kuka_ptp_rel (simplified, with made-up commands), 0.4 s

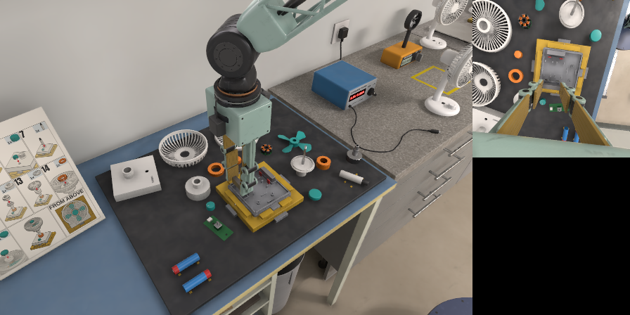R joints 54 43 89 0 49 -54, 539 -690 90, 0 0 -100, -1 100 0, 47. Torso joints 53. Camera 850 -235 689, -40 -60 -69, -82 57 -2

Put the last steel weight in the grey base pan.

PTP_REL {A1 -0.04, A2 0.86, A3 0.62, A4 0.00, A5 -1.45, A6 0.04}
GRIP(42.0)
